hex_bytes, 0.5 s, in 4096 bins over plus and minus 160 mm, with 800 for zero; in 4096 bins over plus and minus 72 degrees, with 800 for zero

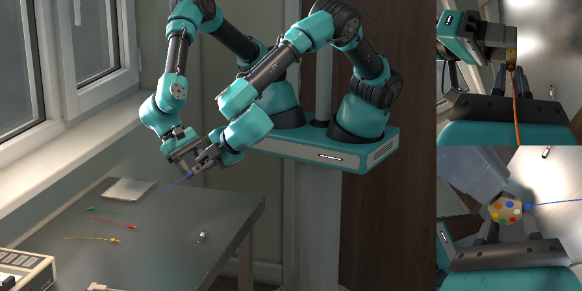R -74 714 1810, 54 77 -35, -80 33 -50, 44. L -48 675 1761, -63 65 43, 48 76 -44, 15. Camera 1611, -1 34 94, 100 2 0

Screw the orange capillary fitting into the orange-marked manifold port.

800800800800800800A2185189D7FB7FF7FB18AD68
